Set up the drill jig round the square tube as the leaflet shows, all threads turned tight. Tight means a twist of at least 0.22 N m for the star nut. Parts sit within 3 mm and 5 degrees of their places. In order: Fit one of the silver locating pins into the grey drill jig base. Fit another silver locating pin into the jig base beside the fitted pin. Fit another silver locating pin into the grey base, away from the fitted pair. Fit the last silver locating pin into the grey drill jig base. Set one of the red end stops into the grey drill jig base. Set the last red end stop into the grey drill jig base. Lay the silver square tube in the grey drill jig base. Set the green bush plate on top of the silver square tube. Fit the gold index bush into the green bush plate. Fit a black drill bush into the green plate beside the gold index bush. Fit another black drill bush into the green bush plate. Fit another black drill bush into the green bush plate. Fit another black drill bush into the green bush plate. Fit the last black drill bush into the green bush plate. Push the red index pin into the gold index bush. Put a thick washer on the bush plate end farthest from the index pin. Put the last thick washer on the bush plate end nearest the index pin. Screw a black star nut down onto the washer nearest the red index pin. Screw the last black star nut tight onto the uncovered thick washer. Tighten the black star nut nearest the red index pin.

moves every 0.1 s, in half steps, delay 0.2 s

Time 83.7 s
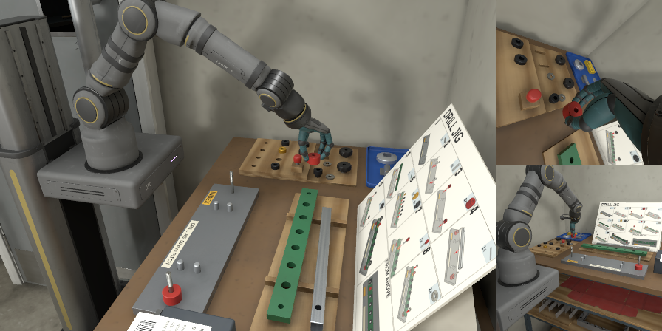C528 R534608465501600500594499534025t513519604i520556605m506557605e445525468

R362466468502482501500
R362466468502482501500
R362468468502482501500
R367474469502482501500
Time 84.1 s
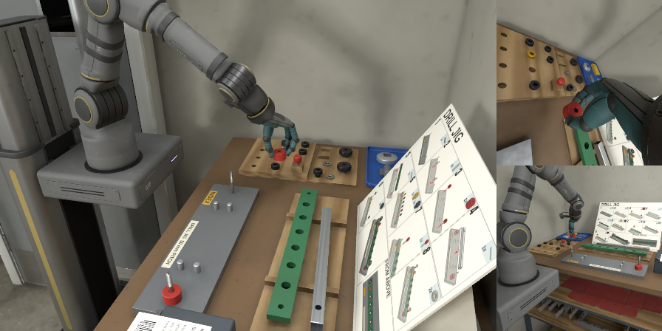C528 R513603460501600500591500542025t513519604i520557605m505557605e429516469

R377484472502484501500
R406508480500486503500
R440528486500490503500
R468538492
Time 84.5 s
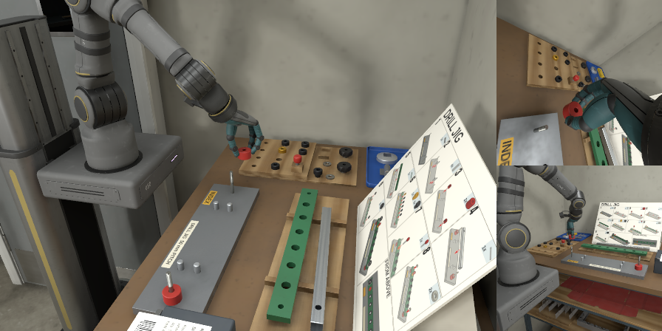C528 R493599455501600500586499550025t513519604i520557605m505557605e417512475

R487536494500496500500
R494524498500498500500
R498512499
Rt500510498i499494498
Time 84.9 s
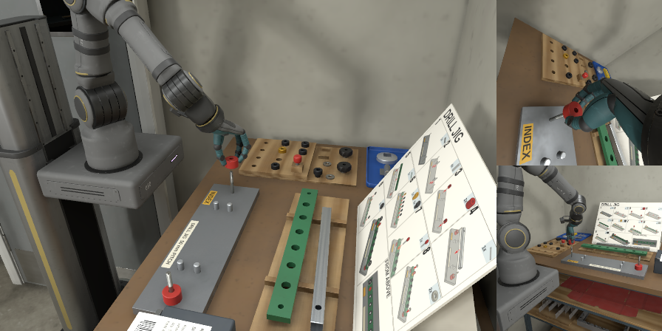C528 R487604454500600500584500554025t513519604i520557605m505557605e415512475

hold
hold
hold
hold
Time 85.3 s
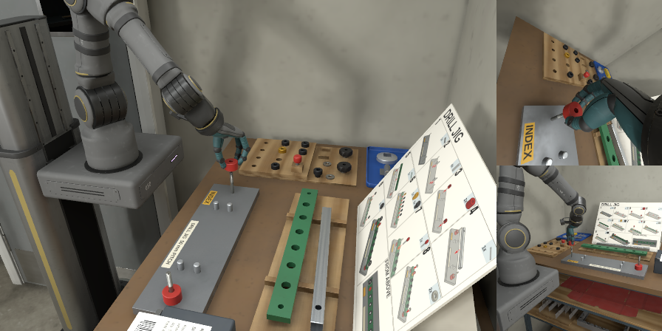C528 R487605454500600500584500554025t513519604i520556605m505557605e416512475

R503498500
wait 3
R500502500
R499506502
R499512502
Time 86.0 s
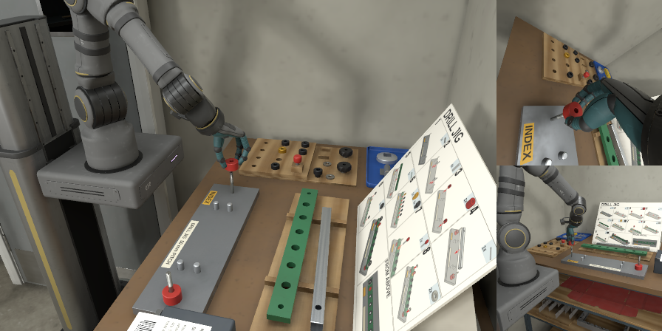C528 R487605454500600500584500554025t512519604i520556605m505557605e416512475

R499520502
R500530500
R500538500
R501550498
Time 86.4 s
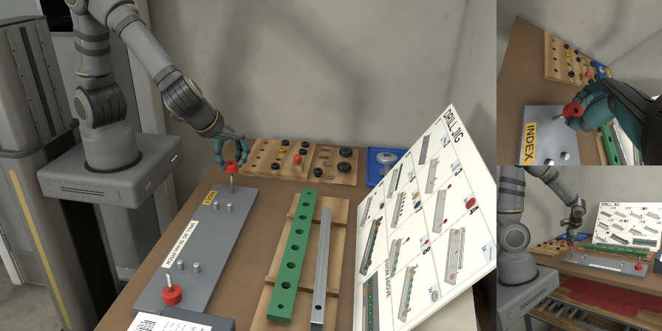C528 R487608454500600500584500554025t512519604i520556605m505557605e417512474

R501560498
R500560500
R500554500
R500542500
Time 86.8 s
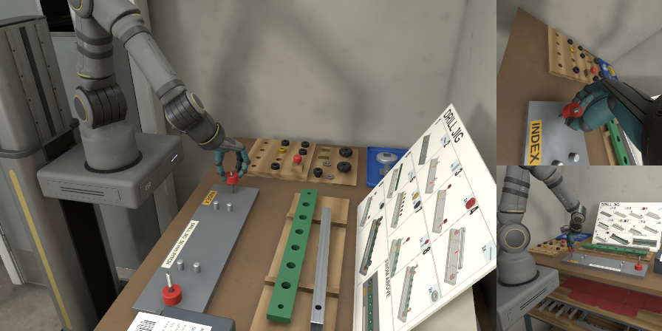C528 R487615454500600500584500554025t512518604i520556605m505556605e420513470

R501530498500500497500
hold
R501508498
R501502498500500500500
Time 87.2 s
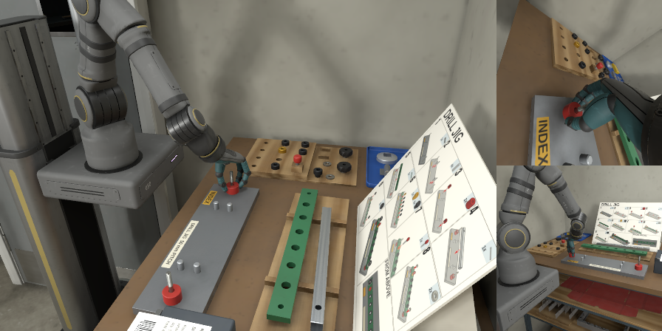C528 R487622454500600500584500554025t512518604i520556605m505556605e424515466

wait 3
Rt500509498i499497499m500496498
Rt500503500i500499500m500499500
Rt500499500i500501500m500501500
Rt500499500i500501500m500501500
Rt500498500i500502500m500502500
Rt500498500i500503500m500503500
Rt500495500i500506500m500507500
Rt500497500i500506500
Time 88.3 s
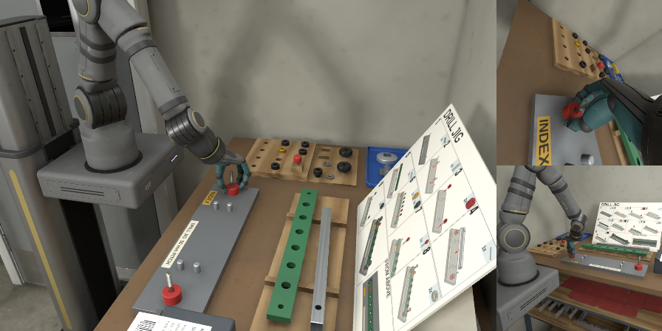C528 R487623454501600500584499554029t513516605i520557605m505558605e425516465

R500500500t500499500
hold
R500498500i500501500
R500482500
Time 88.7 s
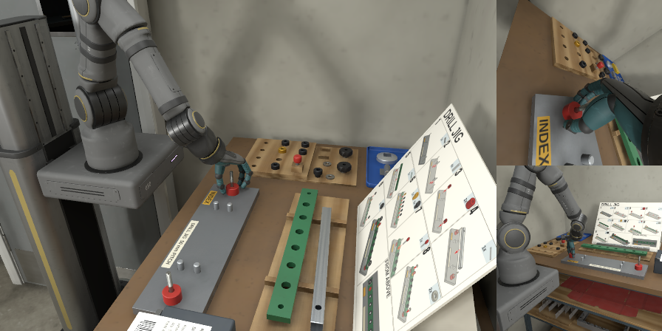C528 R487623454501600500584499554039t512513605i520564605m505565605e425516465

R504464495500504500500
R515444478500512500500
R529434457500520500500
R550438427500530500500
